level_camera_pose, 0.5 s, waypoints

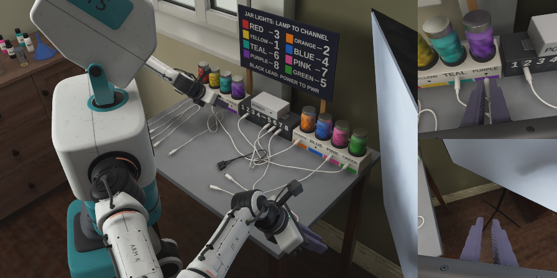R 188 849 632, 62 76 17, 27 0 -96, 17. L -24 955 1405, 51 71 48, 70 -1 -72, 10. Base. Camera 1801, -5 62 78, 100 9 0
R547712408562576517527500404017 L494739601551571548570499428010 B500500500

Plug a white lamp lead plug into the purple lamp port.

L495744603551571548570499428000
